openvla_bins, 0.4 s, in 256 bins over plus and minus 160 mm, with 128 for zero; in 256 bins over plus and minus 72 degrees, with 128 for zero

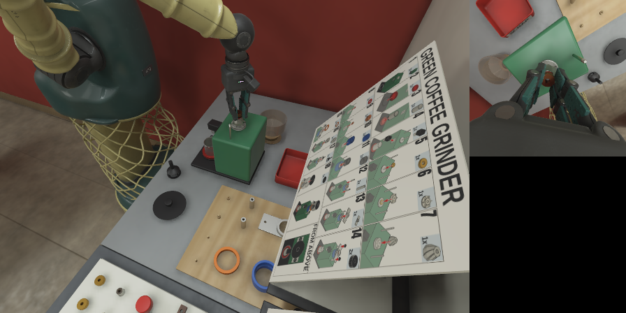R 11 -144 765, 3 66 75, -95 25 -19, 20. Camera 1491, -2 -66 -75

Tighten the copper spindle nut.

128 128 128 129 179 186 0
